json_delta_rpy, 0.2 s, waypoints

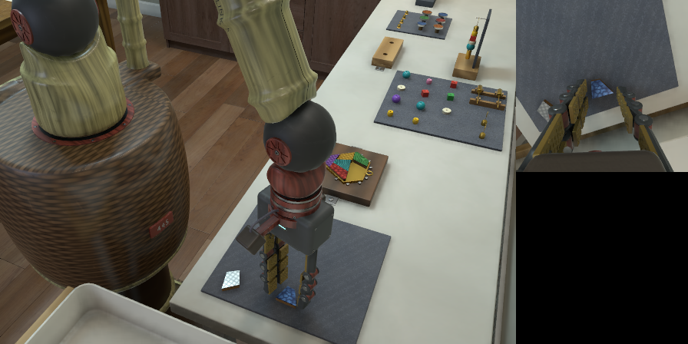R 512 -24 42, 0 0 -100, 99 -11 0, 42. Camera 742 -411 640, -46 61 -64, 80 60 0

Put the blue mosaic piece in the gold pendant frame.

{"arm": {"position": {"x": 0.8, "y": 0.9, "z": -10.0}, "rotation": {"roll": 0.1, "pitch": -0.1, "yaw": -0.5}}}
